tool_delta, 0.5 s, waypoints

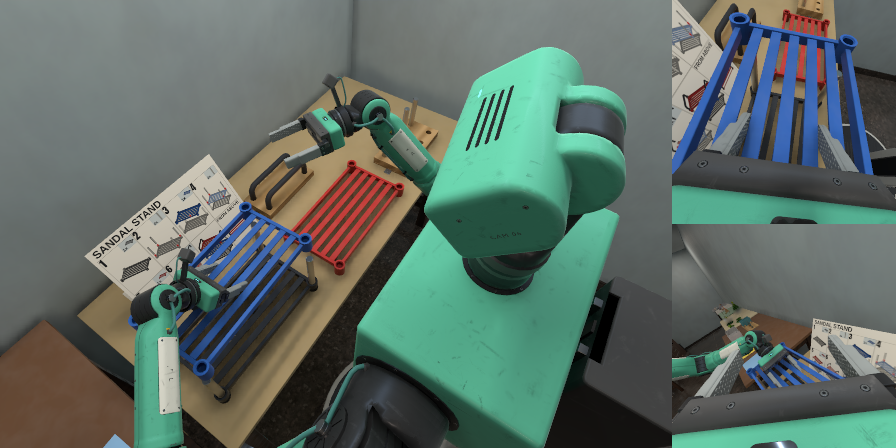R -113 573 601, -89 15 -42, -38 24 89, 110. L -265 841 438, 41 65 64, 84 -1 -54, 84. Base. Camera 1074, 0 82 58, 100 0 0

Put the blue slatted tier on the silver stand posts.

R500500500 L487493484496500504490 B500500500
